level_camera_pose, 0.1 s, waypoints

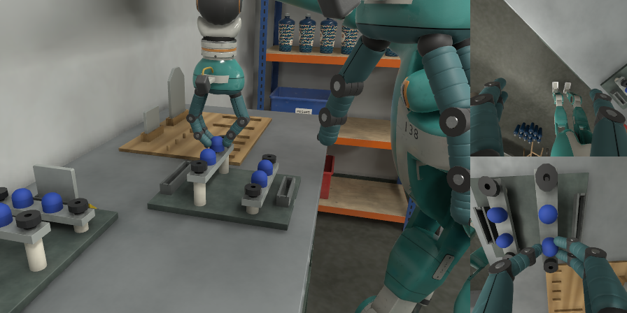R -28 229 677, -1 100 4, -97 -2 26, 17, tips 0 -17 145, 12 16 146, -12 18 146. L 121 108 280, 0 100 0, -42 0 91, 126, tips 0 75 145, 12 -74 147, -12 -74 147. Base. Camera 1180, 1 36 93, 100 -2 0
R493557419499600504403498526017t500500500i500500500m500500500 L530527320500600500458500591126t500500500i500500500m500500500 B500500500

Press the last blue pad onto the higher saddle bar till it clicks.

R493560419499600504403498526003t500515494i500486495m500487495 B500500501
